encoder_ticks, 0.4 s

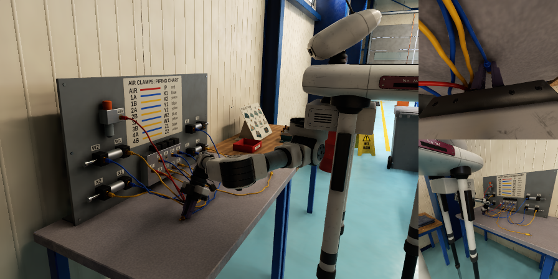R joints -74 91 104 125 -60 -98 -130, 638 196 876, 10 50 -86, -98 22 2, 14. Torso joints 671. Base. Camera 63 1070 1443, 46 -85 -24, -88 -48 1
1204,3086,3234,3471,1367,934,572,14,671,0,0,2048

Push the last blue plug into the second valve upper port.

1150,3116,3208,3560,1352,934,593,0,669,0,0,2048
